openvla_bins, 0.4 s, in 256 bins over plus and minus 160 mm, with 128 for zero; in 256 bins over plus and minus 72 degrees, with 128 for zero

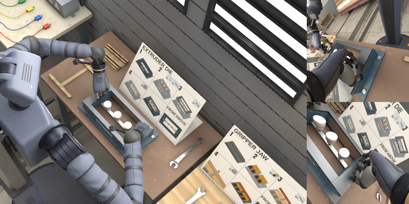R -69 161 1928, -6 49 87, 42 -78 47, 5, tips 18 32 106, 19 61 108, 7 43 65, -9 40 58, -21 40 52. L -268 -37 2026, -5 49 87, -13 -87 48, 5, tips 18 -32 107, 18 -60 108, 7 -44 63, -10 -41 57, -21 -40 51. Base. Camera 2677, 6 -49 -87

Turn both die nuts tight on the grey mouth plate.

127 130 127 124 161 187 0 128 128 128 128 128 128 128 129 127 127 129 127 128 129 127 127 129 127 124 161 186 0 128 128 128 128 128 128 128 128 128 128 128 128 128 127 128 128 128 128
